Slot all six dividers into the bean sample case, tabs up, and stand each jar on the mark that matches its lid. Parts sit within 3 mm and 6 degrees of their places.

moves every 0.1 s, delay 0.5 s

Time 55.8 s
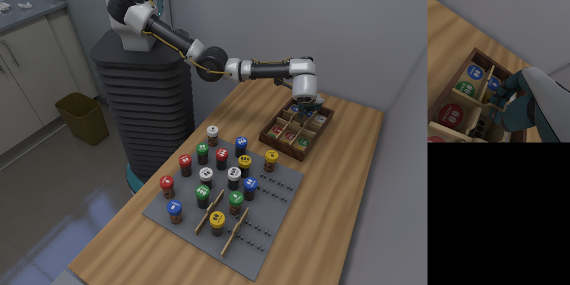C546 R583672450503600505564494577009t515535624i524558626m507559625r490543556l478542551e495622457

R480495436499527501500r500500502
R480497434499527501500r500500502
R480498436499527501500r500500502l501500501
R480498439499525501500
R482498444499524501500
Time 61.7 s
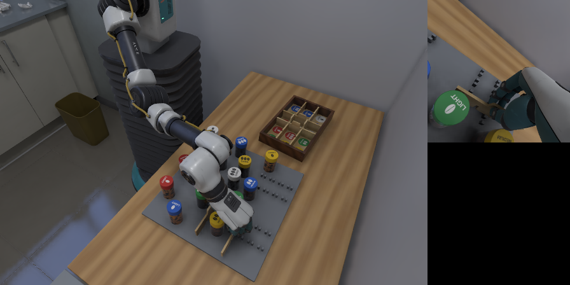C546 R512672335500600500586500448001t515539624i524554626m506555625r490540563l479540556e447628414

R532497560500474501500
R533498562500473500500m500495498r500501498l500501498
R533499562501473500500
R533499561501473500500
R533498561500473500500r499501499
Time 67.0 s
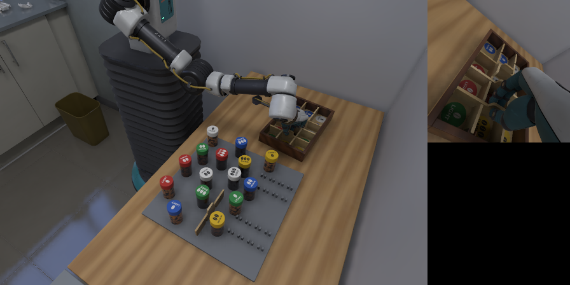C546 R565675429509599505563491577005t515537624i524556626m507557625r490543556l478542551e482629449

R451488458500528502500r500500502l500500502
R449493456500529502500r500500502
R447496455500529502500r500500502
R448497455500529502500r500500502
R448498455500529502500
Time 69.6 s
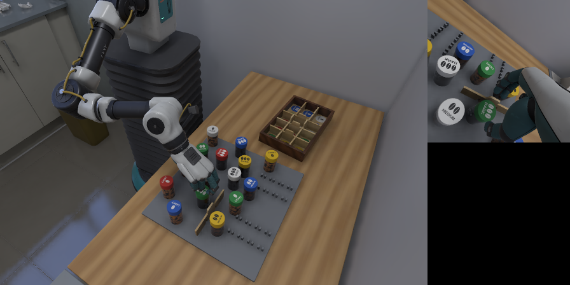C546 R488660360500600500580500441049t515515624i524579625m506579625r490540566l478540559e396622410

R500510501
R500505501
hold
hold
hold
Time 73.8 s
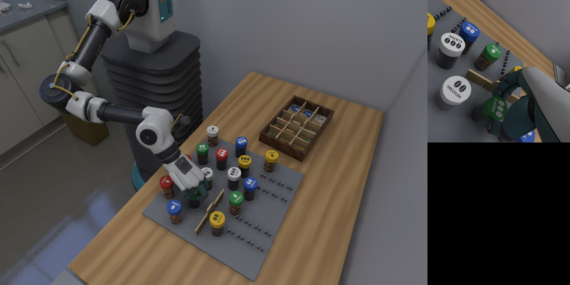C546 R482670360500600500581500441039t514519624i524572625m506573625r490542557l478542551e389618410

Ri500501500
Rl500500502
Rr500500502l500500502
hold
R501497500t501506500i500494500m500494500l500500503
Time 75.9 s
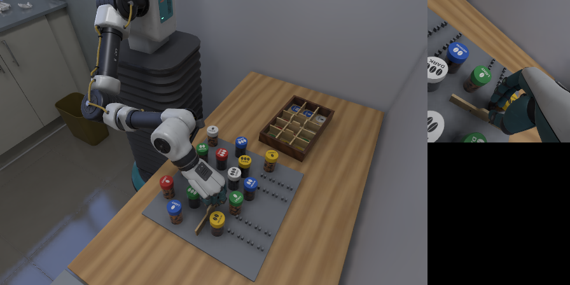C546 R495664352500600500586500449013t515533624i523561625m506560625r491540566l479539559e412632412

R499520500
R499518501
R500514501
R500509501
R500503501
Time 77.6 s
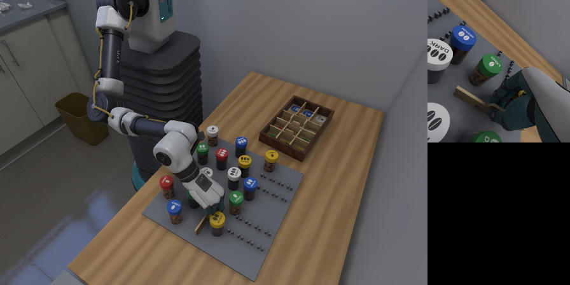C546 R495675351500600500586500449004t515536625i523556626m506555626r491540566l479539559e414637416

R500477501m500494497r500500497
R500464501t501511496r500500497l501501498
R501456502i498493497r500500497l500500498
R504449506500498500500
R511448512500494500500i498494498r500500497l500500498
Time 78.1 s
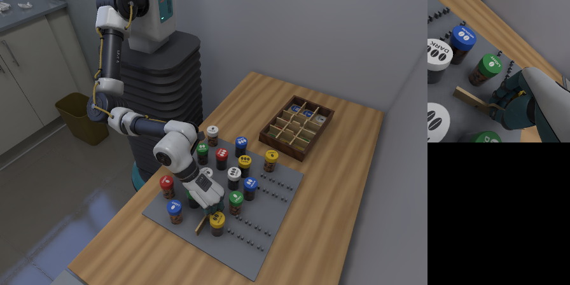C546 R494675351500600500586500449001t515538624i524554625m506554625r490540564l478539558e414637416

R525458525500488500500
R539476538500482500500
R548490546500478500500t502512496r499501498l500501498
R550496548500476500500
R549498548500476500500
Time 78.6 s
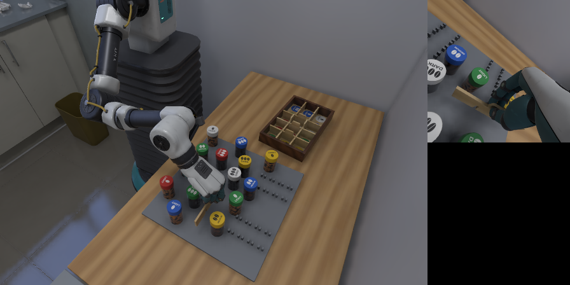C546 R495660352500600500586500449000t515538624i524553625m507554625r491540560l479540555e412630411

R548499548500476500500r500502499l500501499
R549498548500476500500
R549498548500477500500
R548498547500477500500
R546498546500478500500
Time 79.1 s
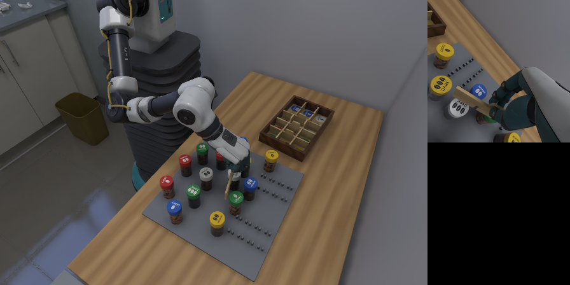C546 R513648368500600500597500476001t515538624i524554626m507554625r490540557l478541552e432635415

R543498543500479500500
R540498540500481499500
R535499535500483500500
R530499531500485500500
R526501526500487500500
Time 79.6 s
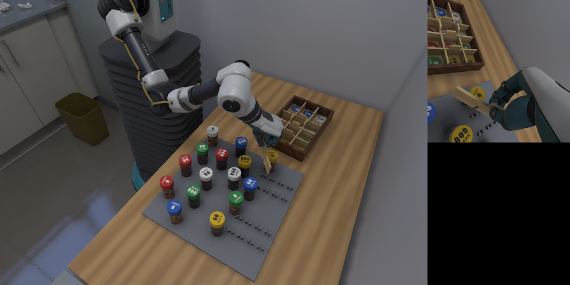C546 R537649391500600500599500515001t515538624i524554626m507554625r490542556l478542551e459637429

R521504522500489499500
R515508516500493499500
R508510510500496500500
R503506504
R500502502
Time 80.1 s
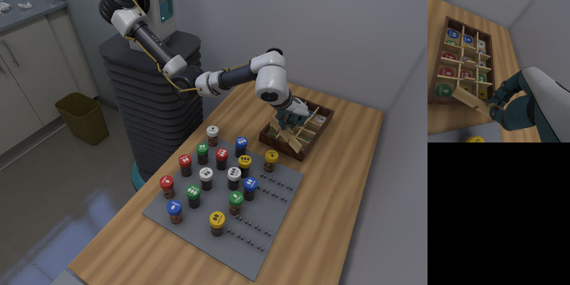C546 R556649409499600500589501545001t515538624i524554626m507554625r490542556l478542551e478628440

hold
hold
hold
B500500501
B500500509
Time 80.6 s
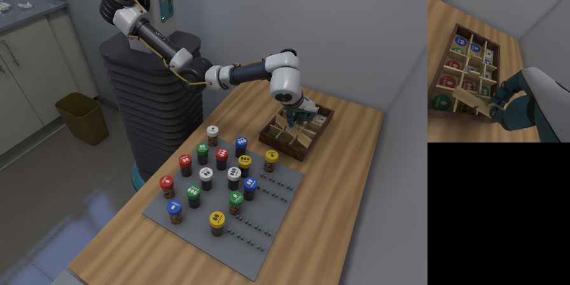C546 R563653415499600500583500555001t515538624i524554626m507554625r490542556l478542551e483625444

B500499525
B500499542
B501499556
B501499566
B501498568
B501498565
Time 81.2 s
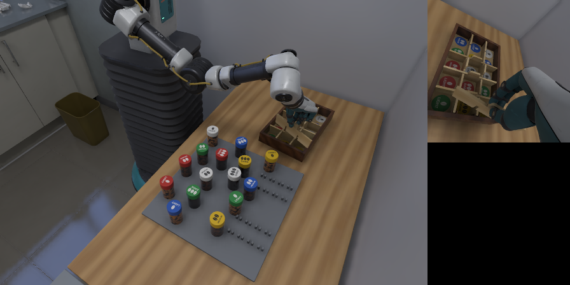C546 R564653416500600500583500556001t515538624i524554626m507554625r490542556l478542551e483625444

B501499556
B500499544
B500500527
R498498501500500499500
hold
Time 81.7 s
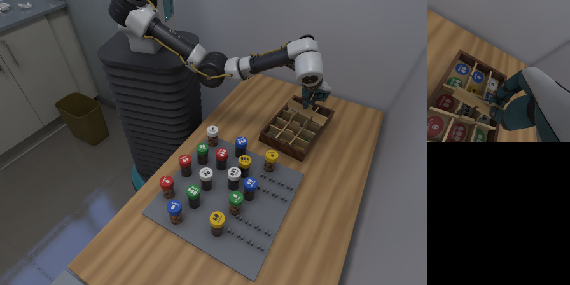C546 R582653443499600500570500571001t515538624i524554626m507554625r490542556l478542551e498625455

R499498501
hold
hold
hold
R498507499502501498500
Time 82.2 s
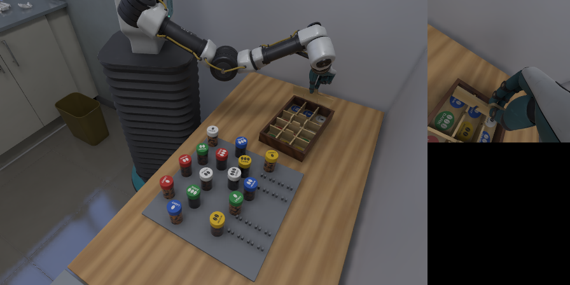C546 R591653463500600500560500580001t515538624i524554626m507554625r490542556l478542551e506625463

R497515498505502497500
R497521497
R498520499503501499500
R499517501
R499513501500501499500
R499505501
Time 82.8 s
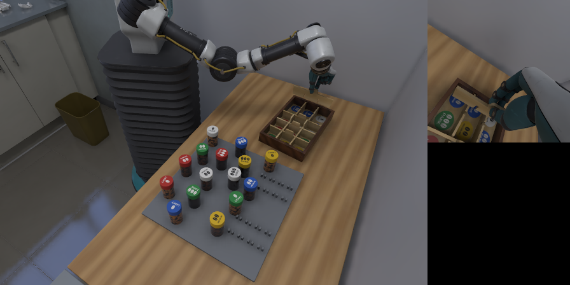C546 R591654463501600501560499580001t515538624i524554626m507554625r490542556l478542551e505626463

hold
hold
R498505501
R498511501500499500500
R498515501
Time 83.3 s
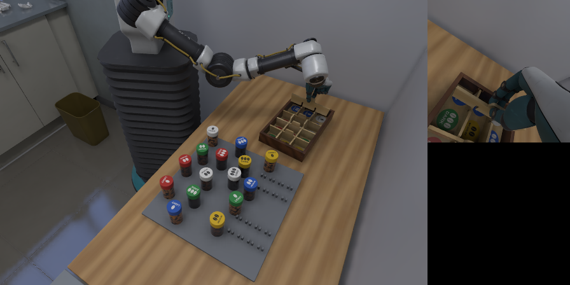C546 R591663462503600505562494578001t515538624i524554626m507554625r490542556l478542551e502630461

R500514501
R499514501
R499513502
R499511501
R499509501
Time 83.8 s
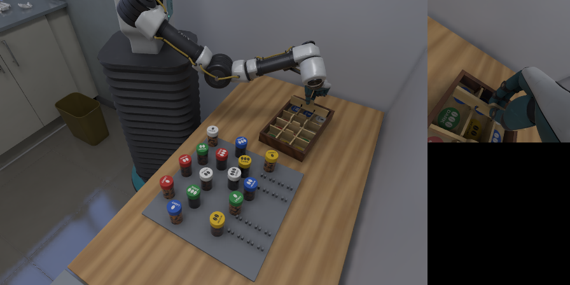C546 R590666462503600505562494578001t515538624i524554626m507554625r490542556l478542551e501631461

hold
R499501501
hold
hold
R499498501t502509497i499495498m499495498
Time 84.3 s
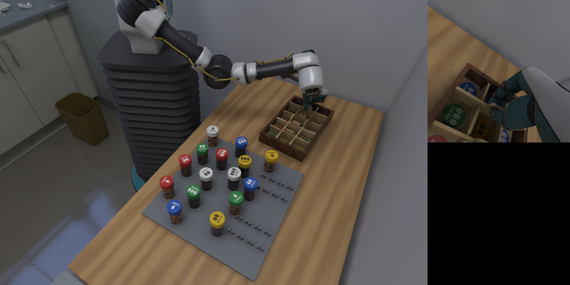C546 R590674462503600505561494579001t515538624i524554626m507554625r490542556l478542551e501632461

R499497501t501503499i500498499m500498499
Rt500499500i500501500m500501500
R499496500t500497500i500503500m500503500
R497487499t500495500i500505500m500505500
R495475496t500483500i499518500m500518500r500500503l501498502
R489468487499501500500t500480500i499519500m500522500r500499504l501497503
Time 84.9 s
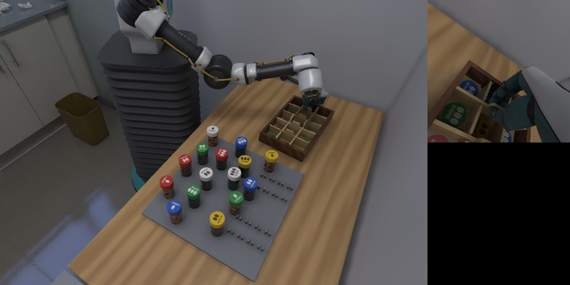C546 R590675462504600505561494579001t515538624i524554626m507554625r490542556l478542551e501632461

R482468475i500518500r500498507l500498505
R472474461499502501500m499508500
R466481451499502501500r500499505l500500502
R461489445499502502500i500501500r500500502l501500502
R459493442499502501500r500500502
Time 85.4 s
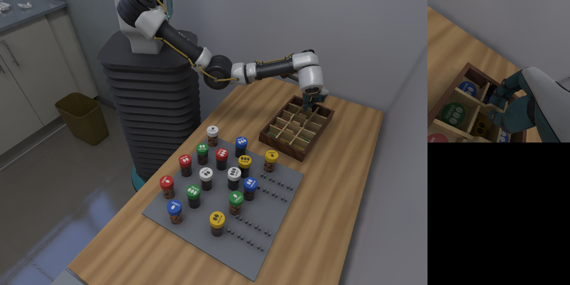C546 R590671461504600505561494579015t515531624i524561626m507561625r490542557l478541551e500632460

R458496441499502501500
R459497442499502501500l500500502
R461498446499502502500
R464498449
R468498455499501501500
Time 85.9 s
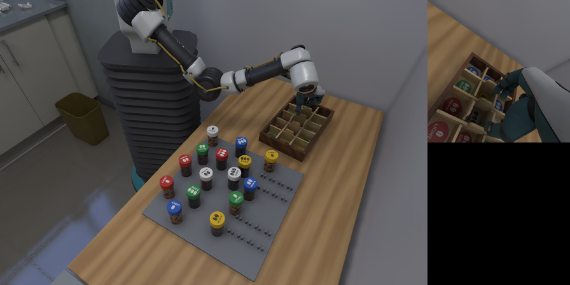C546 R577660442503600503564496577048t515515624i524578626m506578625r490540565l478539557e491637445

R472498460
R475499466499501501500
R479499471499501500500
R483499478499501500500
R487500483
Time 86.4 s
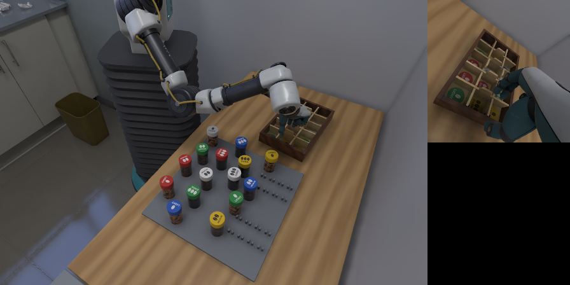C546 R557660414501600502566498575048t515515624i524578626m506578625r490540566l479539559e473634421

R492500491
hold
hold
hold
R499505500
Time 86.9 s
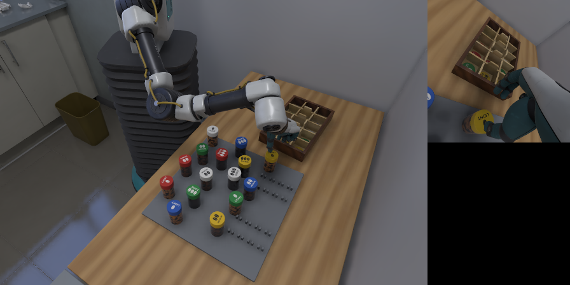C546 R546660398501600500567499574048t515515624i524578626m506578625r490540566l479539559e461628409

R499512499
R499517499
R499516501
R499514501
R499510501
R499505501
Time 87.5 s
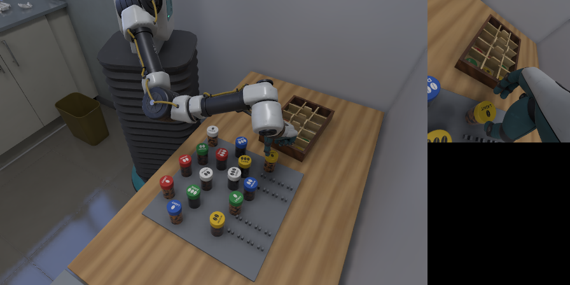C546 R544661395500600500568500574048t515515624i524578626m506578625r490540566l479539559e459627408

hold
hold
hold
Rt500505500i500495500m500495500
R499499501
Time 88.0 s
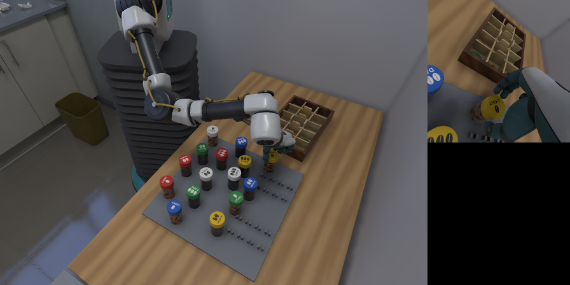C546 R544669394500600500568500574048t515515624i524578626m506578625r490540566l479539559e460629410

Rt500505500i500495500m500495500
Rt500504500i500494500m500495500
Rt500504500i500494500m500495500
Rt500499500i500499500m500495500
Rt500504499i500498499m500499499
Rt501509499i499497499m500498499r500500498l500500499
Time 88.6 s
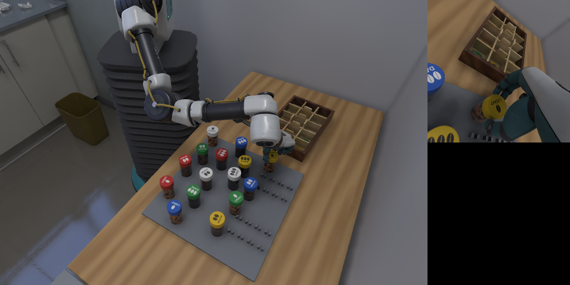C546 R544670394500600500567500574040t515519624i524574626m506574625r490540566l479539559e460630410

Rt501514498i499495499m500497498r500500497l501500497
R499496502t501512498m500495498
R499488502t501512498i500493499m500494498r500500497
R500477502500501500500r500500497l501500498
R502466503l500500498
R506460506500502500500r500500497l500500498
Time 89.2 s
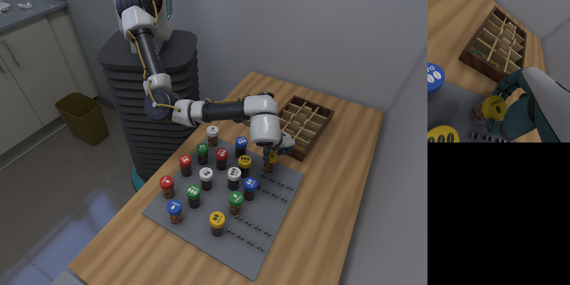C546 R544670394500600500567500574036t515520624i524571625m506571625r490540565l479539559e460630410

R515458513500502500500l500500498
R525461520500503500500r500501497l500501498
R534471525
R538483528500502500500
R537492528500502500500r499501499l500501499
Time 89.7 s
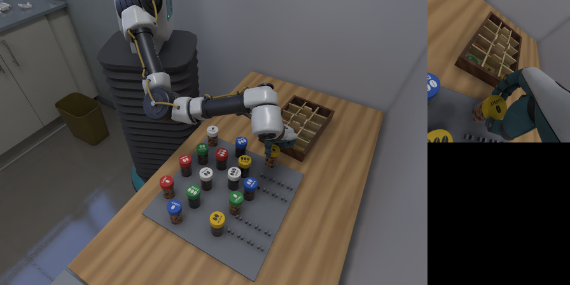C546 R545661395500600500568500573035t515521624i524571626m506571625r490540561l479539555e460628409

R533496525499503500500
R528497521
R523498518r500501499l500501499
R519498515500501500500
R514498512
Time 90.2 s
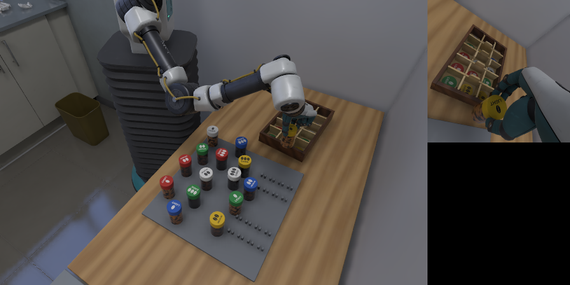C546 R559648405500600500571500570035t515521624i524571626m506571625r490541558l479540553e475627416

R508498507
R502498503
hold
R499498502500500499500
R499498501
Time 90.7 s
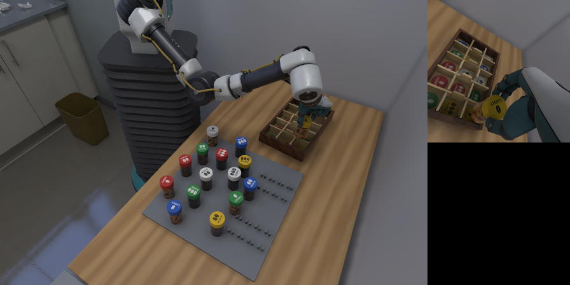C546 R572648413499600500573500568035t515521624i524571626m506571625r490542556l478542551e489626428

hold
R498503501
R498514503
R498527503
R499534502
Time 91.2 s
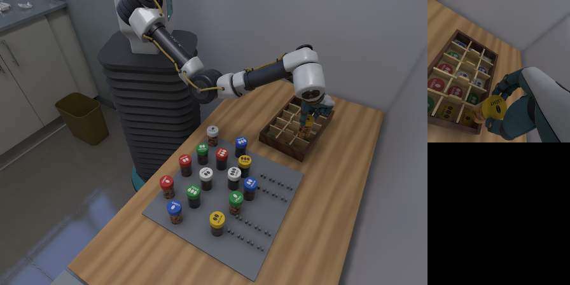C546 R573648414500600500573500568035t515521624i524571626m506571625r490542556l478542551e491625430

R499535501
R499531501
R499525501
R499518501
R499511501
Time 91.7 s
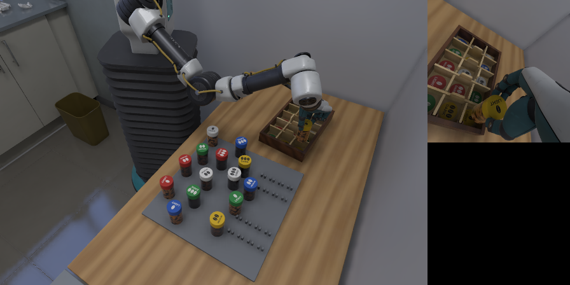C546 R573655415500600500573500568035t515521624i524571626m506571625r490542556l478542551e490627430

hold
hold
R498499502
hold
hold
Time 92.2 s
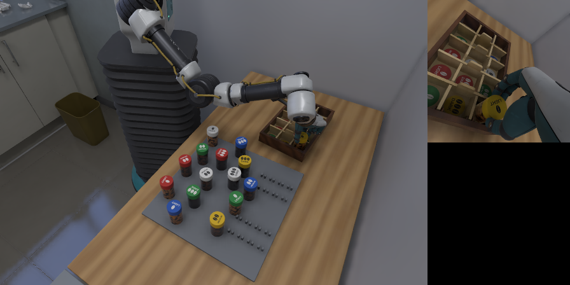C546 R573669415500600500573500568035t515521624i524571626m506571625r490542556l478542551e488631432

R499499501t501509498i499495499m500496499r500501500
R499498501t500503500i500498500m500499500
Rt500499500i500501500m500501500r500499500
R499496501t500497500i500503500m500503500r500499500
R499488501t500495500i500505500m500505500
R498478500500501500500t500494500i500508500m500507500r500500503l501498502
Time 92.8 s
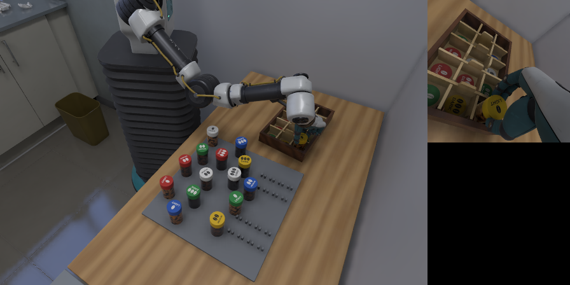C546 R573669415500600500573500568035t515521624i524571626m506571625r490542556l478542551e488632432

R494472492500503500500t500497500i500505500m500505500r500499504l501497503
R489473481500506500500r500499508l500499504
R482479467500509500500i499500500r500499506l500499503
R476486457500510500500
R472493450500511500500r500500502l500500502
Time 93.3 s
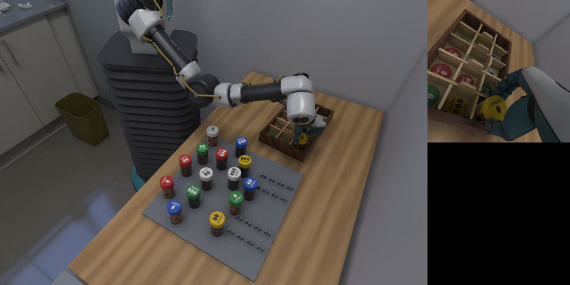C546 R573668415500600500573500568041t515518625i524574626m506574625r490542556l478542551e488631432

R472496449500512500500l500500502
R473498452500512500500r500500501
R475499456500510500500r500500501l501500502
R478499461499509500500
R480499465499508500500l500500502
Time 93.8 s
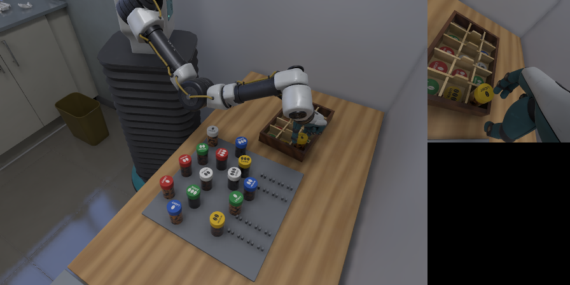C546 R567658403500600500580500560049t515515624i524579626m506579625r490540564l478539556e482629423

R483499471500507500500l500500501
R485501475500506500500
R488502481500505500500
R491503486
R494501493499502500500
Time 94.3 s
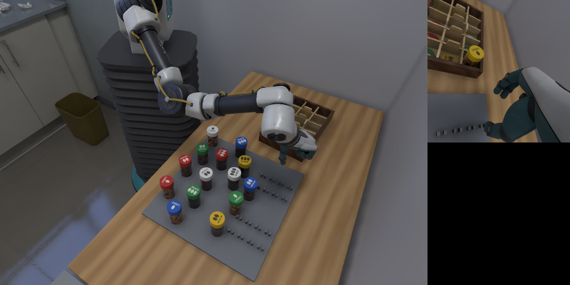C546 R555658380500600500589500545049t515515624i523579626m506579625r490540566l479539558e470624411

hold
hold
hold
hold
hold
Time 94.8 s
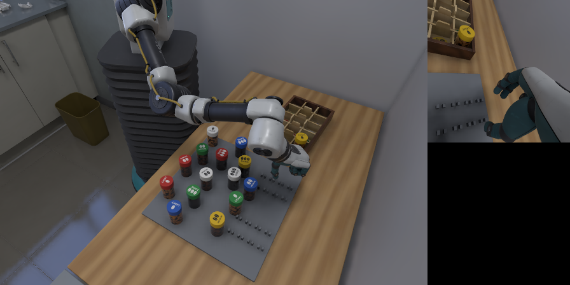C546 R549660368500600500593500536049t515515624i523579626m506579625r490540566l479539559e466621407

R499498502
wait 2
R499498502 B498501495
B494502481
B489505463
B485506449
R496496502500500499500 B484507447
B486505456
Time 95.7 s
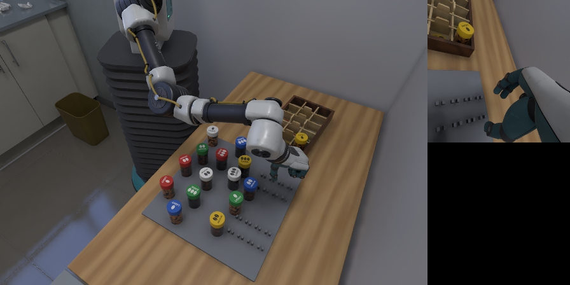C546 R548660368500600500594500535049t515515624i523579626m506579625r490540566l479539559e465621406

B491503474
hold
hold
hold
hold
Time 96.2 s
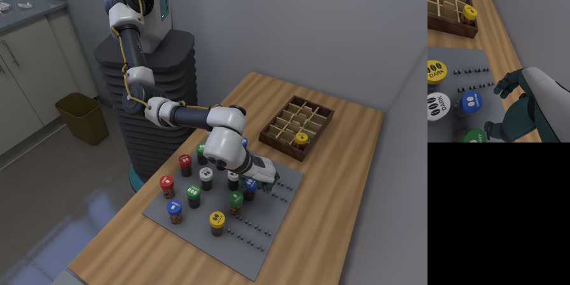C546 R522659357500600499597500523049t515515625i523579626m506579625r490540566l479539559e444621406

hold
hold
R497505502
R498514502
R498519502
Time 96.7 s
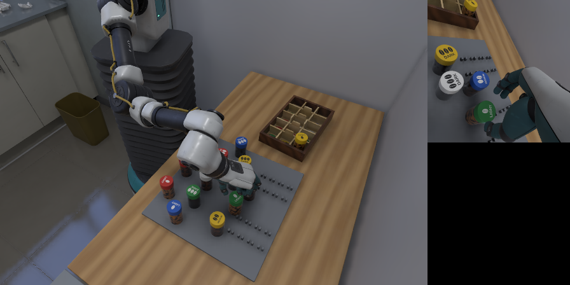C546 R513660354500600500598500518049t515515625i523579626m506579625r490540566l479539559e437621407

R499517501
R499513501
R499509502
R499504502
hold
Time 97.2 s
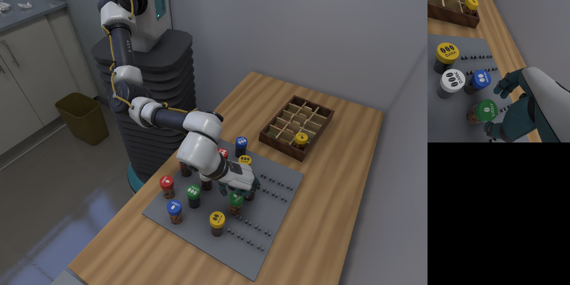C546 R512662355500600500598500518049t515515625i523579626m506579625r490540566l479539559e437621408

hold
hold
hold
R499498502t500505500i500494500m500495500
R499499501
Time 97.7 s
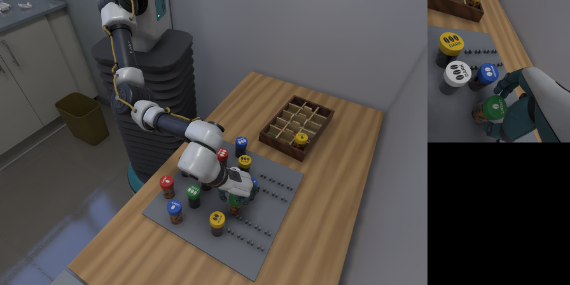C546 R512669355500600500598500518049t515515625i523579626m506579625r490540566l479539559e438623409

Rt500505500i500494500m500495500
Rt500505500i500494500m500495500
R499498502t500504500i500494500m500495500
Rt500499500i500499500m500495500
R499498502t501505499i500497499m500499499
Rt501510498i500496499m500498499r500500498l500500498
Rt501515497i499494498m500497498r500500497l501500497
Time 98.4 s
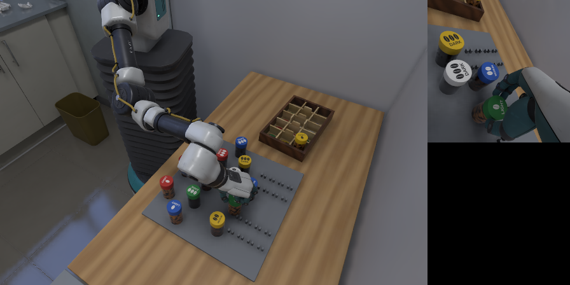C546 R512670354500600500598500518039t515520625i523573626m506574625r490540566l479539559e438623409

R499496502t501513498
R499487502i499493499m500494499r500500497l501501497
R499475502m500494499r500500497
R499463502l500500498
R500455504r500500497l500500498
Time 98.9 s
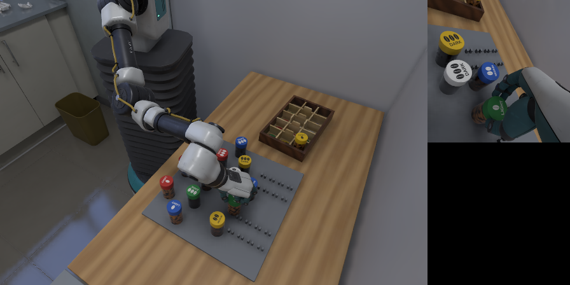C546 R512670355500600500598500518035t515520624i524570626m506572625r490540565l479539558e438623409

R505450512
R511451525500501500500i499493498r500501497l500501498
R518463541
R525477555
R529490562501501500500r499501498l500501499
